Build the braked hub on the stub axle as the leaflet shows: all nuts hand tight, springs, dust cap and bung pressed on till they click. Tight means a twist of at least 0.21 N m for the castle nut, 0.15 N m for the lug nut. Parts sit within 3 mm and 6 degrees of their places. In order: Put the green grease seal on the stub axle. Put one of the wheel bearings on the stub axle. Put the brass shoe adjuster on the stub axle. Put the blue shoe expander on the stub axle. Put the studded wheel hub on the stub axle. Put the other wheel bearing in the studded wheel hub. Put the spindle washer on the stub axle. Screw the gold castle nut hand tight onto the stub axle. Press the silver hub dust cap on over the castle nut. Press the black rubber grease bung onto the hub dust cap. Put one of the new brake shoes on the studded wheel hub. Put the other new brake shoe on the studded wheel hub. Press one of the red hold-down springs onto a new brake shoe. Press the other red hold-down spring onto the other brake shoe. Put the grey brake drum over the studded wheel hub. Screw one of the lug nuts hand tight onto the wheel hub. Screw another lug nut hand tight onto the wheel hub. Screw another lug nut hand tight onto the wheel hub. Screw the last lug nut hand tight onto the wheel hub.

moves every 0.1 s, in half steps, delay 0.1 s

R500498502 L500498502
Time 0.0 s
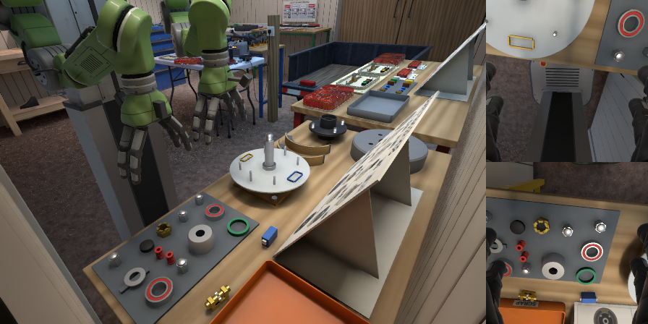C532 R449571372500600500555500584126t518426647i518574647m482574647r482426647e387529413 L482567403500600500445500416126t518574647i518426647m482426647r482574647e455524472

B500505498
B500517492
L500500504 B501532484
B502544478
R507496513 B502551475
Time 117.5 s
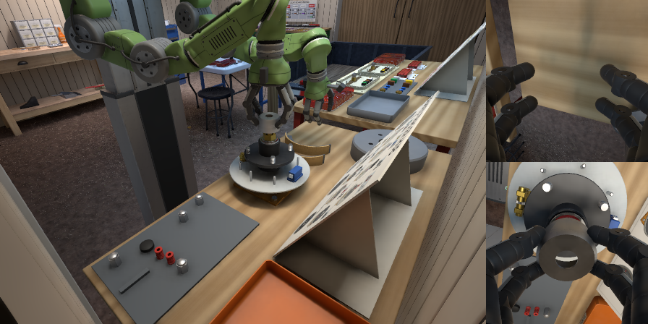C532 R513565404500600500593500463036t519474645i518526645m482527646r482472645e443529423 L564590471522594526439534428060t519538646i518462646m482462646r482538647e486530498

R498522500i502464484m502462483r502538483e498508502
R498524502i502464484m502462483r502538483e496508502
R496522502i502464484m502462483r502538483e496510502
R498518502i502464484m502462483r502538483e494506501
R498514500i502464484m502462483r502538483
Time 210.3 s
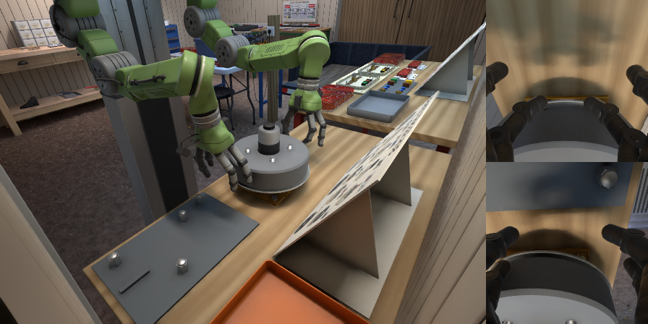C532 R480591384512599510424503565075t519448647i518539647m482567647r482432647e415536426 L540593434490599490572501431110t519563647i518437646m482467649r482529648e489537491

R422528514485428512500t500505500i500488500 L557502576498494502500t500501500m500477497r500528498
R451540509485430512500t500505500i500495500 L544502559500494500500m500488498r500515498
R475542506489446509500t500505500i500494500 L532500539500496500500
R492528501493470505500t500504500 L514500522
Rt500504500 Lt500499499
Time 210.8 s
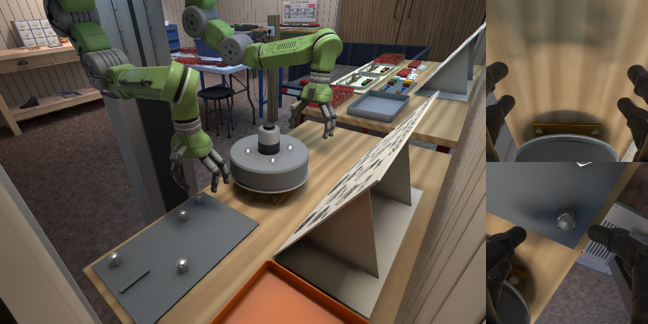C532 R466599387501600503402500519055t519456647i518526647m482567647r482432647e405536434 L551594450488599488575501434111t519564647i518437646m482438647r482562647e492537496

Rt500504500 L498498502t500499500
R498498502t500504500i500499500
Rt500503500
Rt500503500
R500498502t500506500
R502500502t500511500 L500498502
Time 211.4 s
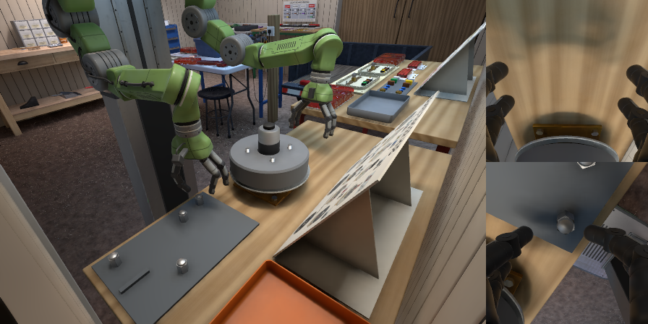C532 R465600386501600502401500517046t519461647i518524647m482567647r482432647e405536434 L551594450488599488575501434110t519563647i518437646m482437647r482562647e492537496

Rt500511500
Rt500501499i500498499m500497500r500503500
R498498502t500509497i500484495m500479502r500521502
Rt500503500i500501500m500498500r500502500
Ri500504501m500498499r500502499
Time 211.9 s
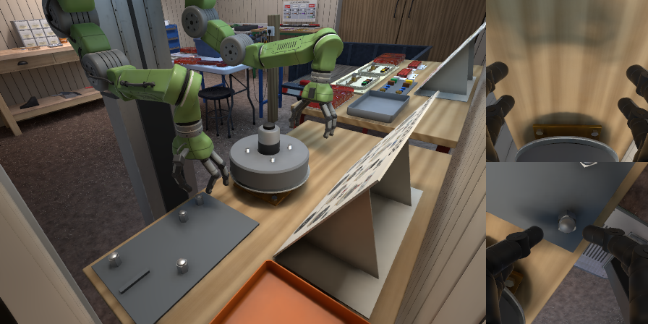C532 R466600387501600502401500517032t519472646i518520645m482561647r482438647e405536434 L552593450488599488575501434110t519563647i518437646m482437647r482562647e492537496

Rt500500501m500498498r500502498
Rm500490499r500509499
Rm500488500r500511500
Rt500501500m500487500r500513500
Rm500487500r500512500
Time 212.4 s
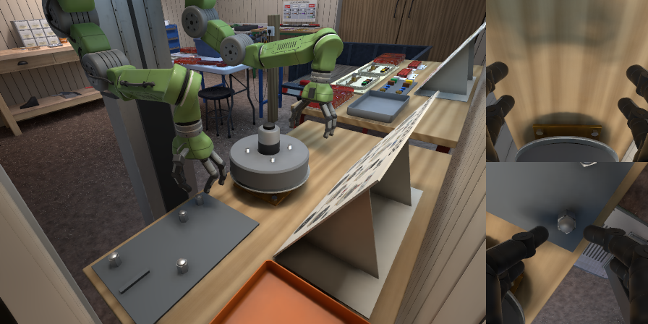C532 R466600387501600502401500517031t519476646i518523646m482550646r482448646e405536434 L552593450488599488575501434110t519563647i518437646m482437647r482562647e492537496

Rm500488500r500512500
Rm500488500r500512500
Rm500488500r500512500
Rm500488500r500512500
Rt500508498i500489497m500490498r500510498
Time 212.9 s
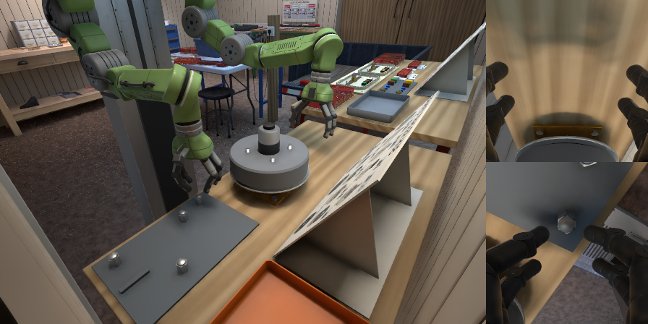C532 R466600387501600502401500517031t519477646i518523646m482532647r482467647e405536434 L552593450488599488575501434110t519563647i518437646m482437647r482562647e492537496

R498502502t500521492i500470487m500473490r500528490
R500514502498502500500t500498501i500502501m500498501r500503501
R500526500496504500500t500491503m500505503r500497503
R498530500i500518506
R498528502
